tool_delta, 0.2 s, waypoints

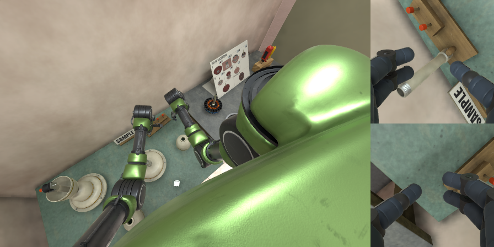R -46 826 502, -23 97 1, -97 -22 -13, 23, tips 0 -21 146, 12 20 147, -12 20 147. L -213 783 431, -3 83 55, -11 54 -83, 40, tips 0 29 145, 12 -28 147, -12 -28 147. Base. Camera 980, 0 87 48, 100 0 0

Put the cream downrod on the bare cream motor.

R500495520500500500501t500500500i500501500m500501500 L502511518500500500499t500500500i500500500m500500500 B500501500
